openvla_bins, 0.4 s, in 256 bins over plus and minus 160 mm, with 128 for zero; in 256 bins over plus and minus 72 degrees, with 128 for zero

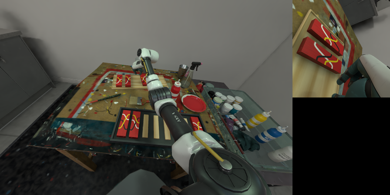R -71 -198 808, -1 37 93, -97 -22 8, 11, tips 15 27 125, 16 62 128, 6 43 71, -10 40 63, -22 40 57. Base. Head -39 37. Camera 510, 10 -71 -69

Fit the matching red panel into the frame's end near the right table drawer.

136 126 130 106 157 170 101 128 126 127 127 132 127 128 128 128 128 128 128 129 127 129 128 128 128 128 128
